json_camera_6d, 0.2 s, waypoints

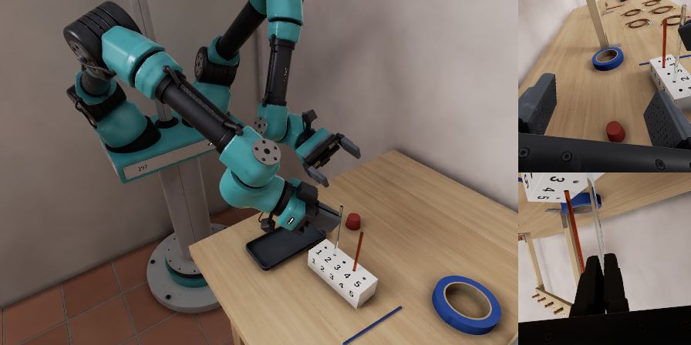R 142 95 647, 90 41 16, 13 -59 80, 5. L 190 -16 773, 56 55 -62, -75 66 -10, 94. Camera 612, -4 -81 -58
{"right": {"position": [0.142, 0.095, 0.647], "rotation": [-0.422, 0.693, 0.584, 0.129, -0.591, 0.796], "gripper": 0.005}, "left": {"position": [0.190, -0.016, 0.773], "rotation": [-0.350, -0.522, -0.778, -0.749, 0.655, -0.103], "gripper": 0.094}}

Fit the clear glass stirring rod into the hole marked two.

{"right": {"position": [0.142, 0.103, 0.653], "rotation": [-0.422, 0.693, 0.584, 0.129, -0.591, 0.796], "gripper": 0.000}, "left": {"position": [0.190, -0.016, 0.773], "rotation": [-0.350, -0.522, -0.778, -0.749, 0.655, -0.103], "gripper": 0.094}}
